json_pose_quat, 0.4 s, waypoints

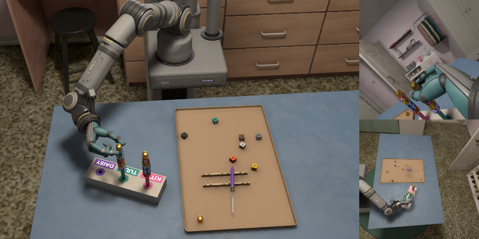R 627 -189 1014, 44 90 -5, 90 -44 0, 11, tips 13 23 104, 13 56 105, 5 36 60. Base. Camera 1356 -87 1852, -70 6 -71, 8 100 0
{"arm": {"position": [0.627, -0.189, 1.014], "rotation": [0.365, -0.615, -0.384, -0.584], "gripper": 0.011, "thumb": [0.013, 0.023, 0.104], "index": [0.013, 0.056, 0.105], "middle": [0.005, 0.036, 0.060]}, "base": [0.000, 0.000, 0.000]}

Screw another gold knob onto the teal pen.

{"arm": {"position": [0.625, -0.188, 1.013], "rotation": [0.389, -0.602, -0.404, -0.568], "gripper": 0.010, "thumb": [0.012, 0.023, 0.104], "middle": [0.005, 0.036, 0.062]}}
